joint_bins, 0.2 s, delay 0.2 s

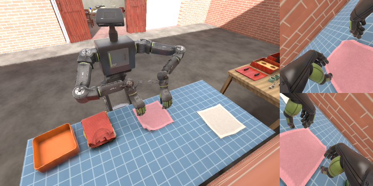R joints 71 23 -86 111 37 -82 75, 458 5 885, 0 0 -100, 97 24 0, 34, tips 15 22 124, 21 71 125, 4 72 125, -12 72 122, -28 73 109. L joints 85 55 -101 116 47 -57 63, 484 183 883, 0 0 -100, -97 23 0, 34, tips 15 -22 124, 21 -72 125, 4 -71 125, -13 -72 122, -28 -74 109. Torso joints 407. Base. Camera 990 -262 1607, -66 33 -68, 44 90 0

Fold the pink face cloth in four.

124 116 127 117 122 116 144 90 128 128 128 128 128 128 128 128 128 128 128 128 128 128 128 123 128 129 132 120 115 147 91 128 128 128 128 128 128 128 128 128 128 128 128 128 128 128 128 128 128 128
